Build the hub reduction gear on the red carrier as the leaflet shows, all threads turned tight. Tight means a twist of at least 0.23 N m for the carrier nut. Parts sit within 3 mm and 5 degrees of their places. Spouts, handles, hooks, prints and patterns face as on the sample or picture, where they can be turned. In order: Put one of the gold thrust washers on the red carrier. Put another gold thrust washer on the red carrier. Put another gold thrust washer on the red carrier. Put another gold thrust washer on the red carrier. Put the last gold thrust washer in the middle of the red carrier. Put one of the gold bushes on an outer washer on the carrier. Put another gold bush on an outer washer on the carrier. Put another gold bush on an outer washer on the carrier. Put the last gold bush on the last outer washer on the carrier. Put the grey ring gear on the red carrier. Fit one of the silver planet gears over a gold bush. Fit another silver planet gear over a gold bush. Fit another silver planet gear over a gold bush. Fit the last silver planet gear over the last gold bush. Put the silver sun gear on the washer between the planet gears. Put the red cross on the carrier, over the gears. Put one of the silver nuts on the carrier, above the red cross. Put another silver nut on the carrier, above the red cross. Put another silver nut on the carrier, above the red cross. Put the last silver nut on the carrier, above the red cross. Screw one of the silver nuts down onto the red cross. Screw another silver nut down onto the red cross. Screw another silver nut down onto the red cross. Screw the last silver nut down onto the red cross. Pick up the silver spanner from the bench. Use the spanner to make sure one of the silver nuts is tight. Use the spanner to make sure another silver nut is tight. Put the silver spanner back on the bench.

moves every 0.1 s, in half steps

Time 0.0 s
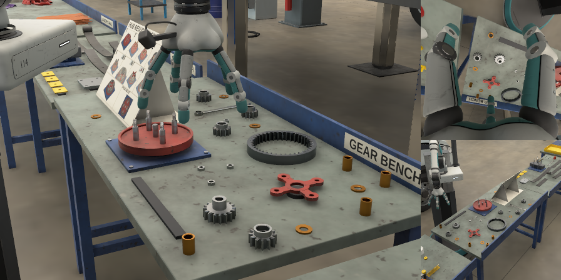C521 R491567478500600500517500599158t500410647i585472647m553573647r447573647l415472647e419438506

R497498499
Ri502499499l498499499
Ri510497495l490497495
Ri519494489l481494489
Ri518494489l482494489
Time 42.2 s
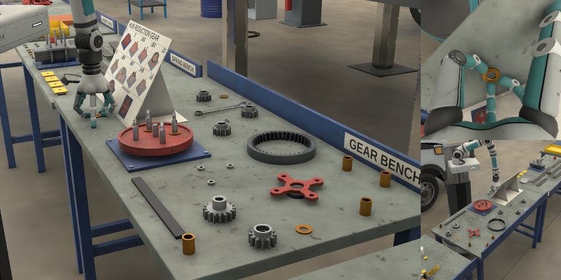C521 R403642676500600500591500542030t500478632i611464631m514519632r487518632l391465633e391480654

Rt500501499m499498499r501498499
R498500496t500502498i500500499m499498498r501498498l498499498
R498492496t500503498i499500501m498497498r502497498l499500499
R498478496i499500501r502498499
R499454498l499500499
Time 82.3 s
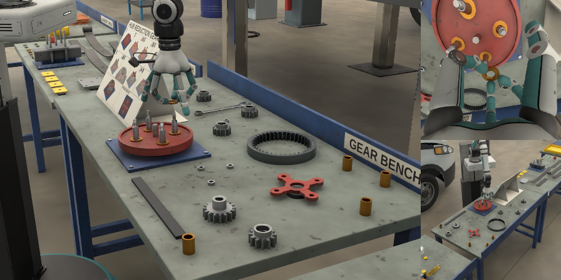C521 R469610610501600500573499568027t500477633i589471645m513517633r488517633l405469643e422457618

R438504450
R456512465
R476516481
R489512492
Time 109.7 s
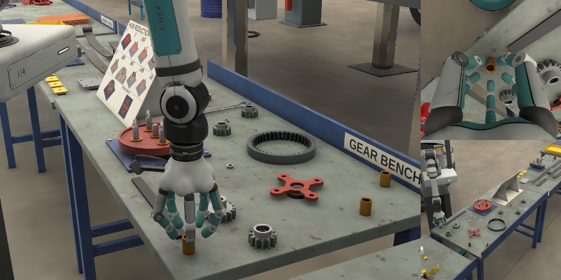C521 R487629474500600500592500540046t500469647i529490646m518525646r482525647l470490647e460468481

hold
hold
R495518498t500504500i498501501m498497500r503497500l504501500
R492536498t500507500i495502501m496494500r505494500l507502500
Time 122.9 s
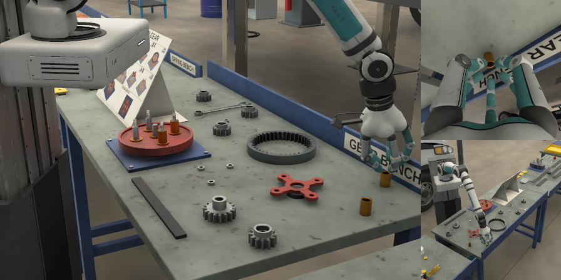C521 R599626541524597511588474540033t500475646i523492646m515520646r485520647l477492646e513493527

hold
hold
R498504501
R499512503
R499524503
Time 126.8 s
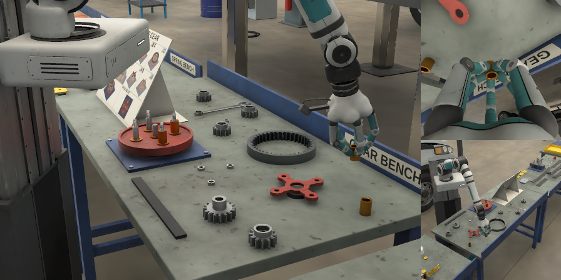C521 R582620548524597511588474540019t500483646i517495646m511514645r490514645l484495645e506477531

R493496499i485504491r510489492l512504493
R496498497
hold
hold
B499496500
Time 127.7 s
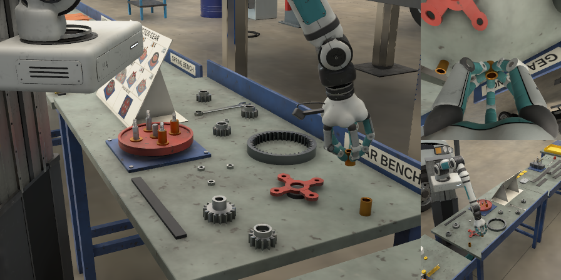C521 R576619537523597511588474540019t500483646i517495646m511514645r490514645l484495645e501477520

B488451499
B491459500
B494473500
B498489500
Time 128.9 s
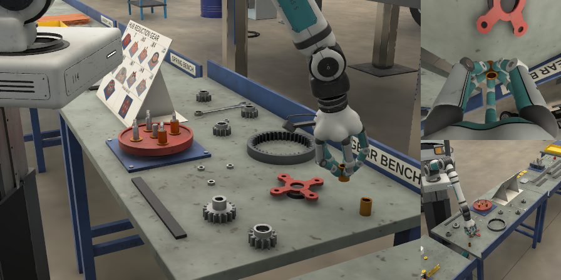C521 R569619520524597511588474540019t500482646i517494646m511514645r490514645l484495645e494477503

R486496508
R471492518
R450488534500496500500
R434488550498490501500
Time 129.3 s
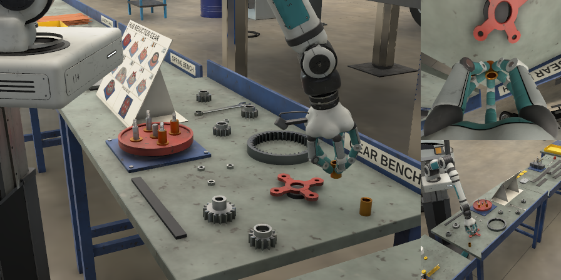C521 R564619524523597511587474541019t500482646i517494646m511514645r490514645l484495645e492474506

R423486559498486501500
R417484564496482502500
R415484565496480502500
R413486566497480504500
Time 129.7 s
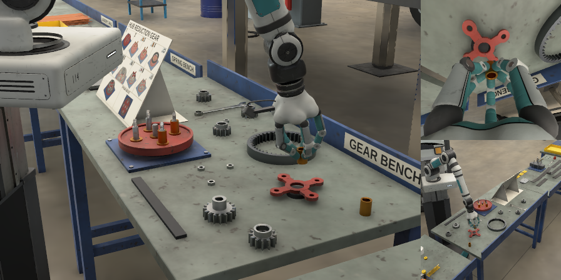C521 R547616538521597511582476552019t500482646i517494646m511514645r490514645l484495645e485467514

R414486563499480503500t500510495m491491494r510489492l511504494
R415484565499480503500
R415484565499478503500
R415484565497478504500
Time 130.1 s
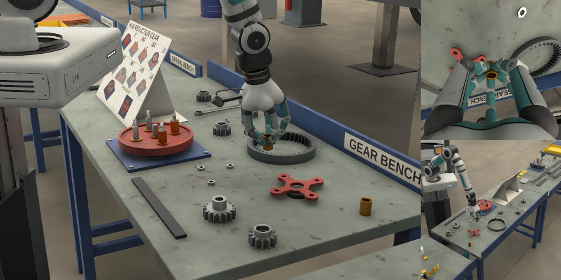C521 R531613551518598513575478563019t500482646i517494646m511514645r490514645l484495645e476461523

R415484565496478502500
R415484565498478501500
R415484565499476503500
R413486566499476503500
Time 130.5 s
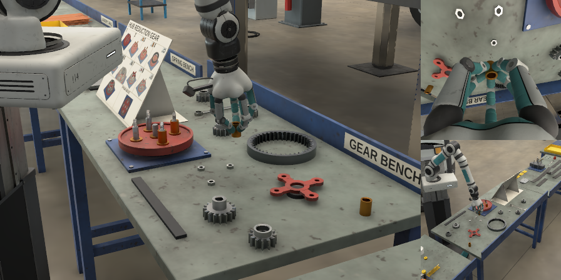C521 R510610567514598513561481577019t500482646i517494646m511514645r490514645l484495645e466457531

R415484565499478503500
R415484565499478503500
R415486565501478502500
R415486565501478502500
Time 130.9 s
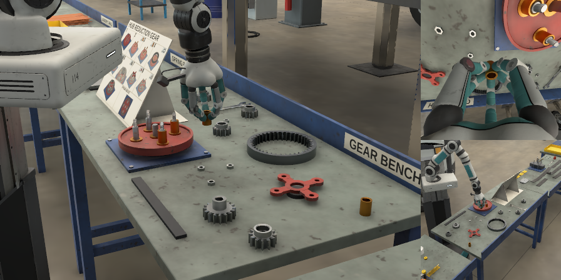C521 R492608582511598515548482586019t500482646i517494646m511514645r490514645l484495645e456455538

R415484565501478502500
R415484565501478502500
R415484565501480502500
R415486565499482503500
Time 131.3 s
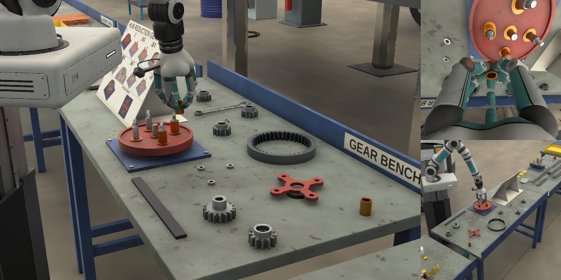C521 R474605597507598516534482592019t500482646i517494646m511514645r490514645l484495645e446454543

R417488564501482502500
R420492562501482502500
R432500551501488502500
R447508541501492502500
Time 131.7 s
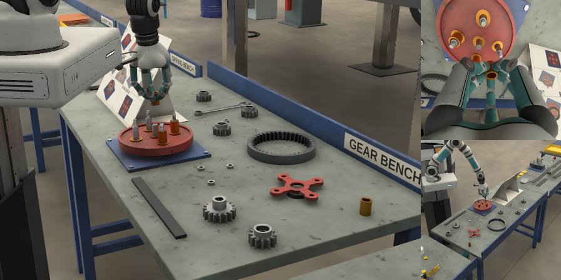C521 R459603609505598517523483596019t500483646i517494646m511514645r490514645l484495645e437455549

R467512523
R484514509
R496508502
hold
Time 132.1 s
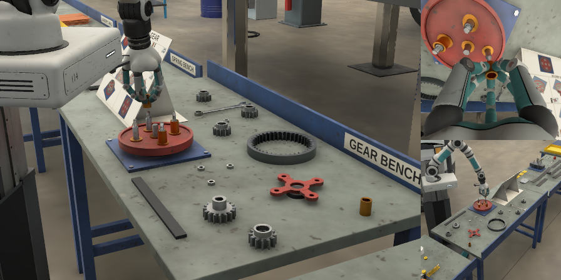C521 R453607614504599517521483596019t500483646i517494646m511514645r490514645l484495645e435458552

R499498498
hold
hold
R501500497498500501500
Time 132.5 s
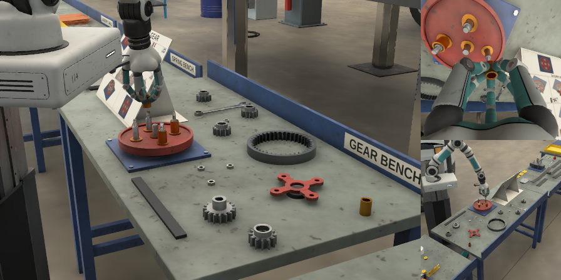C521 R453607614504598517521483596019t500483646i517494646m511514645r490514645l484495645e435458552

R503502496496500500500
R504504498495500498500
R502506499492500498500
R499516498
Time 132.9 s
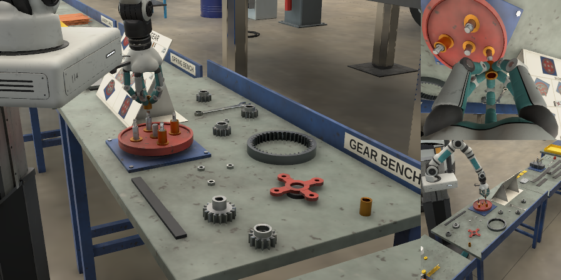C521 R453608614504599514521486597019t500482646i517494646m511514645r490514645l484495645e435459554

R499526498
R501536497
R501538497
R501538497
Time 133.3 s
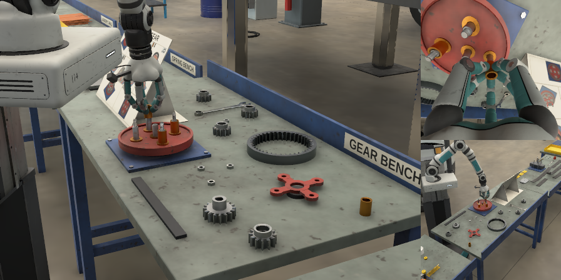C521 R453615614505599512521488597019t500483646i517494646m511514645r490514645l484495645e436464558

R498534496
R500530496t500511494i484504490m492490493l511503495
R500522496
R500514496
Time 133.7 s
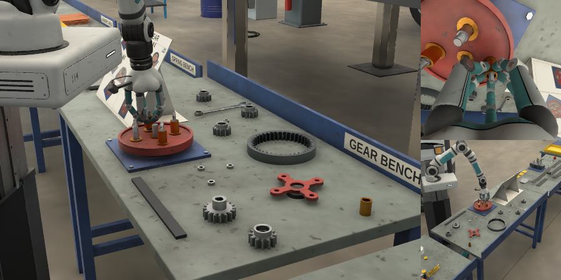C521 R453621614505599512521488597019t500483646i516494645m510514645r490514645l484495646e437469561

R498508496
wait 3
Rt500505497i492502496m496495497r505494496l506502497
Rt500499500i499500500m500499500r500499500l501500500
Ri501500500m500501500r500501500l499500500
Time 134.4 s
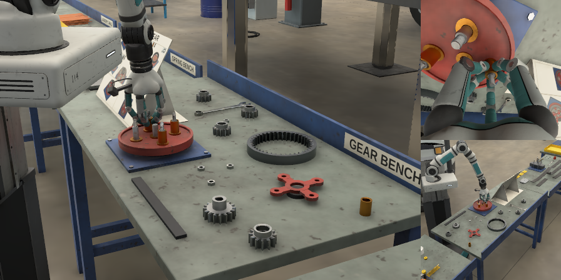C521 R453623614505599512521487597021t500481646i517494646m511515645r489515646l483495647e437470562

Rm500501500r500501500
R501500497t500499499i501500499m500501499l499500499
Rt500499500m501500500r500500499
Rt500495500i505498500m503504500r497504499l495498500
Rt500491501i509497501m506509501r494508500l491496501
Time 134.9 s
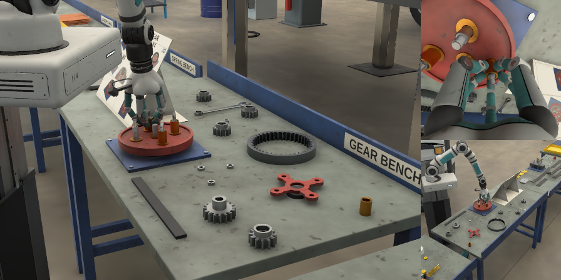C521 R453623614505599512521488597025t500480646i519494645m512517645r488516646l481494646e437470562

Rt500490501i510497501m507510501r493510501l490496501
Rm504506501r495507501
Rr498503501
Rl498499500
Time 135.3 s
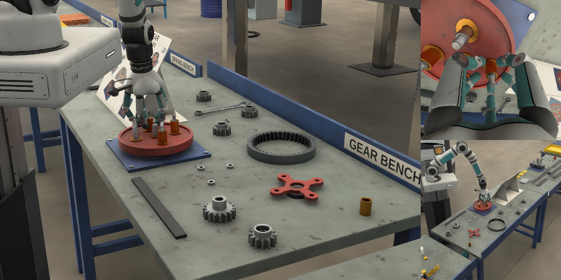C521 R453623614505599512521488597045t500470647i529491646m518525646r482525646l472491647e437470562

R499490498t500499500
R499478498l499500500
R501456497
R501432497
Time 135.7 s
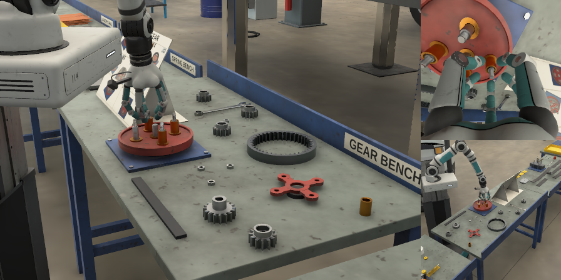C521 R453617614505599512521487597046t500469647i529491646m518525646r482525647l471490647e437467560

R509424491
R521434480498500501500
R539456467
R557482455498500501500
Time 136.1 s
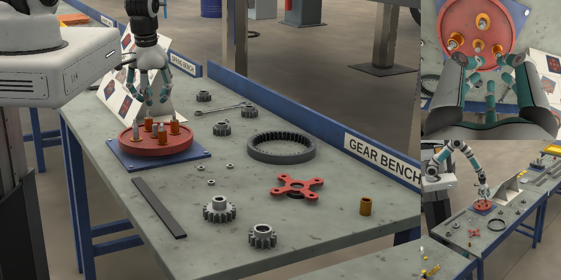C521 R459605609504599511521488597046t500469647i529491646m518525646r482525647l471491647e437457551

R572500440
R581508431498500501500
R583512427496500500500
R584514429
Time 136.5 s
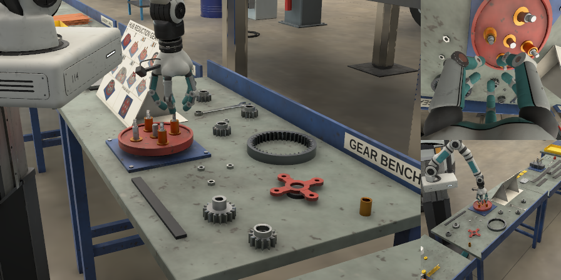C521 R474607596503599510521490597046t500469647i529491646m518525646r482525647l471491647e447456545

R584514429
R584512429498500501500
R584512429
R584512429497500499500
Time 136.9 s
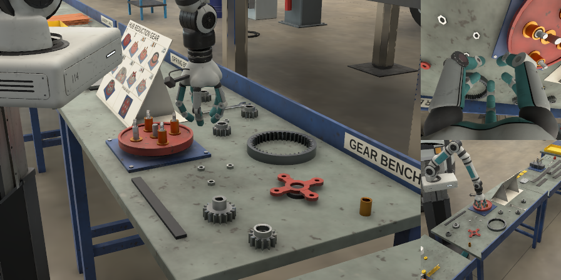C521 R495610579502600508521491597046t500469647i529491646m518525646r482525647l471490647e459457539

R584512429496500500500
R584512429
R584512429497500499500
R581512428497500499500
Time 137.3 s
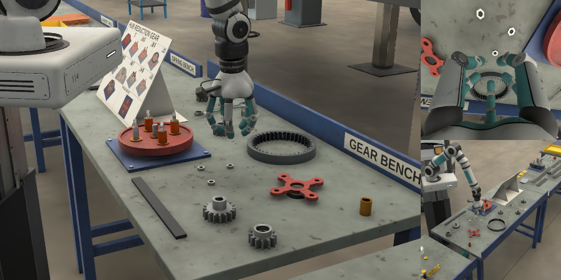C521 R513613564502600506521494598046t500469647i529491646m518525646r482525647l471491647e470461531

R582512430497500499500
R582512430497502499500
R582512430496500500500
R582512430
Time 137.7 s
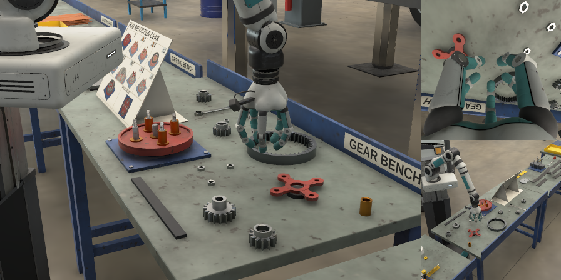C521 R529616550501600504521495598046t500469647i529491646m518525646r482525647l471490647e481466523

R582510430497500499500
R581510428
R581512428497500499500
R582512430497500499500
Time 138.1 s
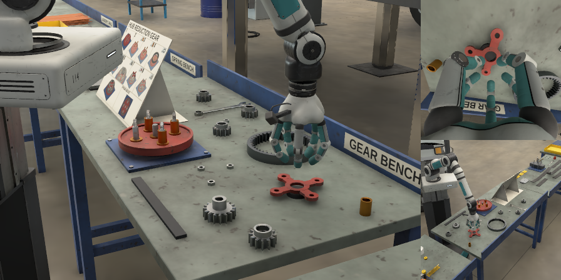C521 R550619533500600503521497598046t500469647i529491646m518525646r482525647l471490647e489474514

R582512430497500499500
R582512430497500499500
R582512430
R581512431497500499500
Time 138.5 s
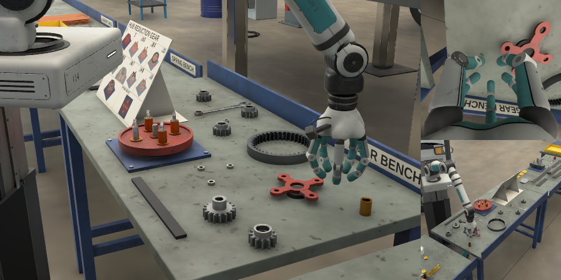C521 R568622518500600501521499598046t500469647i529491646m518525646r482525647l471491647e497484506

R571516438
R557522450
R536524466
R518522483
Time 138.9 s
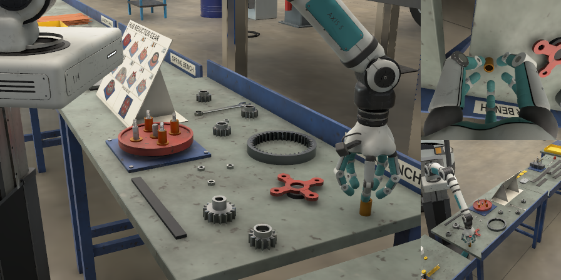C521 R579627508499600501521499598046t500469647i529491646m518525646r482525647l471490647e502496500

R503514494
R499506498
hold
hold
hold
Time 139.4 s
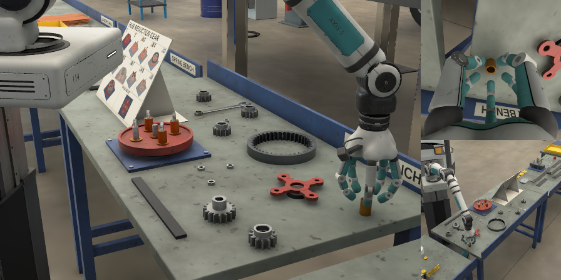C521 R579629508500600500521500598046t500469647i529491646m518525646r482525647l471490647e503499500

R499518498t500504500i497501500m498498500r502497500l504501500
R499536498498500501500t500507500i494502500m496495500r504494500l507502500
R497528499t500510500i491503500m494492500r506492500l510503500
Rt500511500i489503500m494491500r507491500l511504500
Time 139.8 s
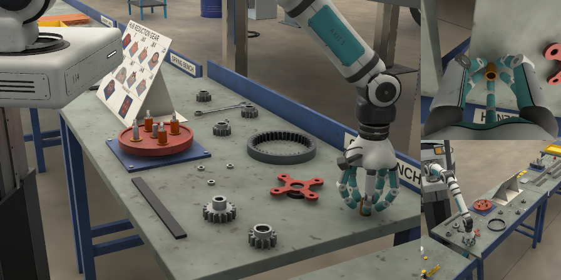C521 R579634508499600500521501598035t500475647i525492647m515521647r485521647l476492647e504504500

R497496499t500503499i497501499m498497499r503497498l504501498
Rt500507497i491503496m495492496r506492495l510503495
Rt500502500i498500500m499498500r501498500l503501500
Ri502499501m499498501r498502501l499500501
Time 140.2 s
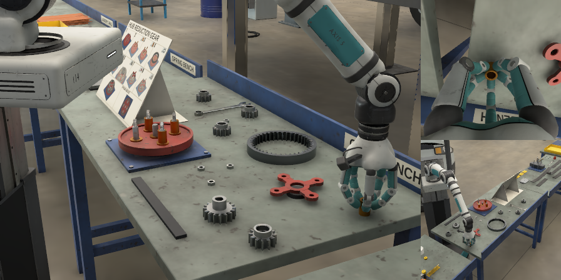C521 R579634508499600500521501598021t500482646i518494646m511515645r490515645l483494645e504503500

Rt500501499i498501499m499499499r501498499l501501499
Rt500505496i491503494m494493494r506492494l508503494
R497490499t500510494i485505492m491488491r509487492l515505491
R496474500t500509495i487504493r508489493l513504492
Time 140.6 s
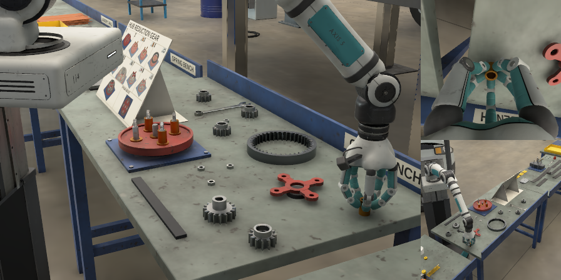C521 R579634508499600500521501598019t500483645i517495645m510514645r490514645l484495645e504503500

R489456506r507490494
R479444512
R465440519
R448446531
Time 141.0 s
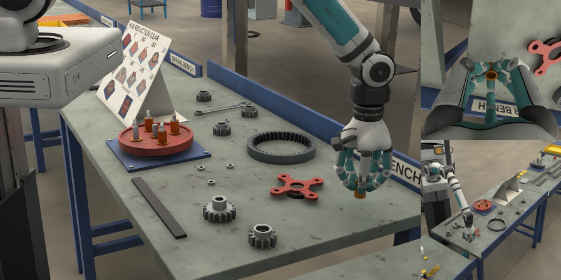C521 R575623511500600500521500598019t500483645i517495645m510514645r490514645l484495644e500491502

R432458542
R420470549500502500500
R411478554
R408484557
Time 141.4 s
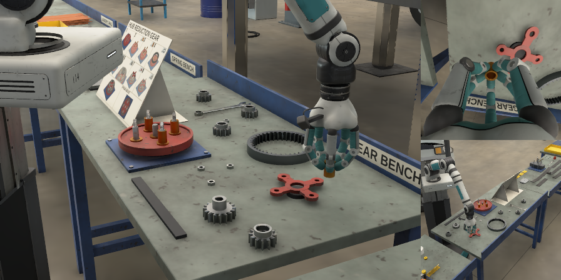C521 R559617522500600499522500598019t500483645i517495645m510514645r490514645l484495644e493477508

R406486558
R406486556
R406484556
R406484558
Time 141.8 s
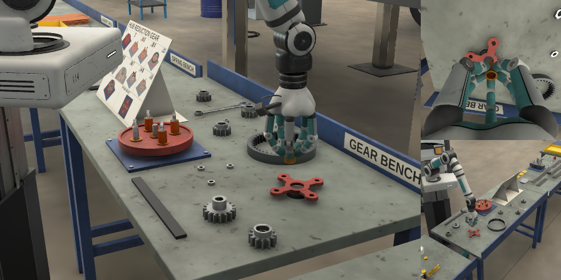C521 R539614535500600499522501598019t500483645i517495645m510514645r490514645l484495644e485467515

R406486558
R406486558
R406486556
R406486556
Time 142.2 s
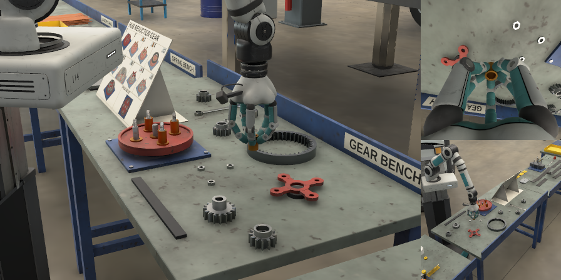C521 R520611548500600499522501598019t500483645i517495645m510514645r490514645l484495644e475460523

R406486558
R406486558
R406486556
R406486558t500509495i488502494r506491495
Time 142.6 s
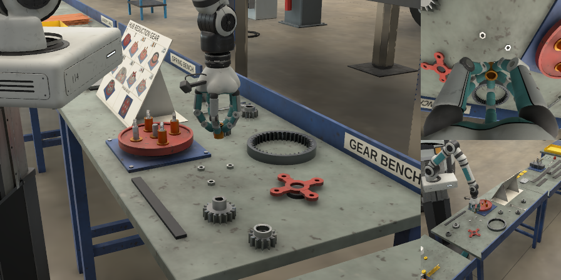C521 R500609561500600499522501598018t500483645i517495645m510514645r490514645l484495644e464455531

R406486558
R406486558
R406486556
R406486558
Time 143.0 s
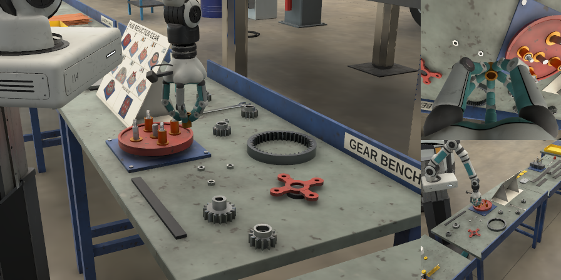C521 R480606574500600499522501598019t500483645i517494645m510514645r490514645l484495644e452452538

R406486558
R408486557
R408488557
R412492555
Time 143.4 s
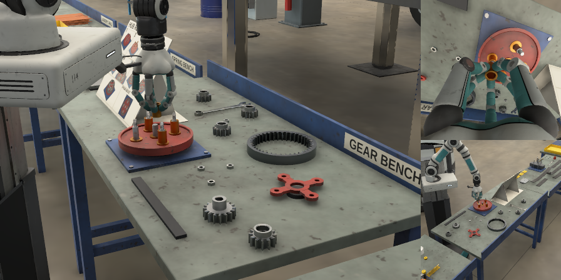C521 R460604587500600499522501598019t500483645i517494645m510514645r490514645l484495644e440451543

R425500546
R442508536
R464514522
R482516510
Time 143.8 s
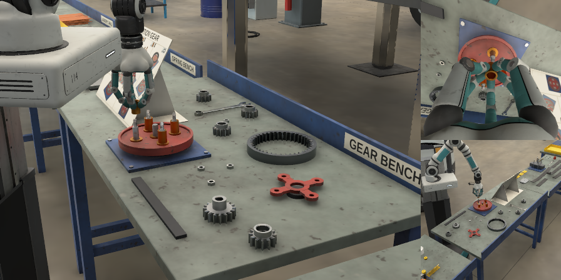C521 R447606596500600499522501598019t500483645i517494645m510514645r490514645l484495644e433454548

hold
R499502498
hold
hold
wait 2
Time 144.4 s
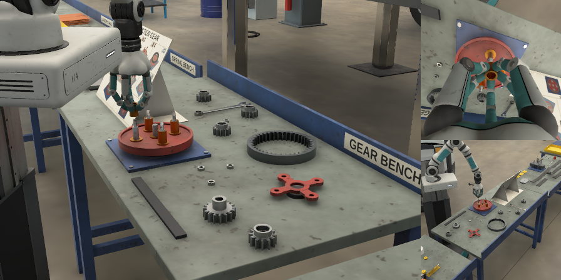C521 R446607596500600500522500598019t500483645i517494645m510514645r490514645l484495644e433455549

R504498498
Ri489503494m492488492l513504492
hold
hold
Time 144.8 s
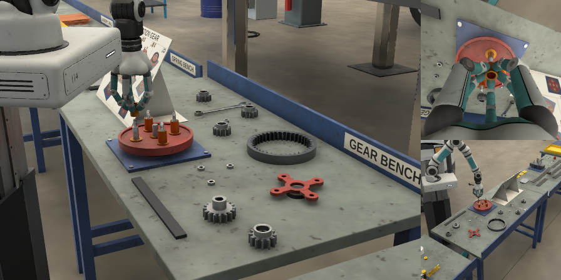C521 R447607596500600500522500598018t500483645i517494645m510514645r490514645l485495644e433455549

R501504497
R502510495
R502520495502500499500
R501530497
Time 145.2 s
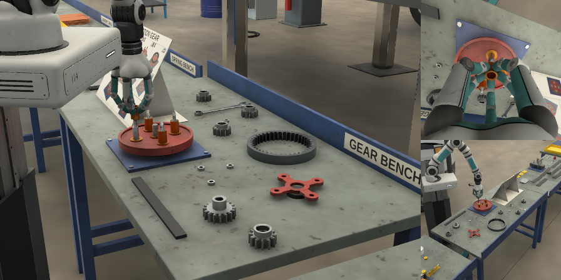C521 R447610596500600500522500598018t500483645i517494645m510514645r490514645l485495644e434456551

R499536498
R499538498
R498536496
R501534497
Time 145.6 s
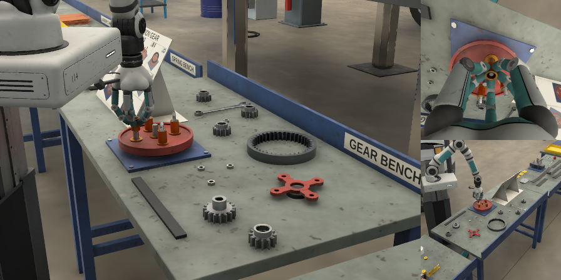C521 R447618596500600500522500598018t500483645i517494645m511514645r490514645l485495644e435462556

R502528499
R501520497
R501512497
R501508497
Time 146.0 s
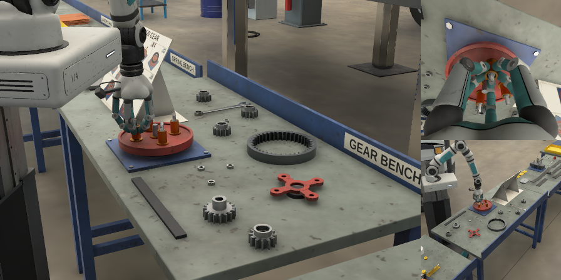C521 R447623596500600500522500598018t500483645i517494645m511514645r490514645l485495644e436466559

hold
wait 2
Rt500507496i492502496m493492494r504494496l510503494
Rt500502499i497501499m498497498r502498499l503501498
Rt500499500i501500500m501500500r500501500l499500500
